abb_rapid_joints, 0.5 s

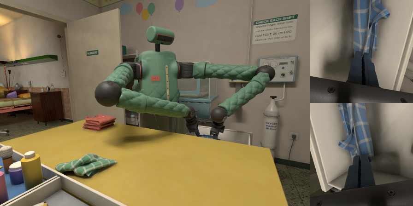R joints 78 16 -113 123 72 -41 57, 384 199 759, -29 49 -82, 69 -48 -53, 2. L joints 86 53 -119 124 94 -88 -65, 457 281 758, -51 25 -83, -55 64 53, 2. Torso joints 653. Base. Camera 1330 -298 1143, -97 20 -16, 21 98 -2
T_ROB_R: MoveAbsJ [78.4,16.0,-113.4,122.6,72.3,-40.6,57.1], vmax, fine, tool0;
T_ROB_R: g_MoveTo 1.7;
T_ROB_L: MoveAbsJ [85.9,52.9,-119.5,124.2,93.5,-88.4,-64.5], vmax, fine, tool0;
T_ROB_L: g_MoveTo 2.4;
Set_torso [653.0];
Set_base [0.0,0.0,0.0];

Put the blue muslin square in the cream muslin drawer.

T_ROB_R: MoveAbsJ [79.7,14.6,-115.4,122.5,64.4,-48.1,64.5], vmax, fine, tool0;
T_ROB_R: g_MoveTo 0.0;
T_ROB_L: MoveAbsJ [83.6,54.3,-117.4,124.3,87.3,-79.8,-64.4], vmax, fine, tool0;
T_ROB_L: g_MoveTo 0.0;
Set_base [0.0,0.1,0.0];
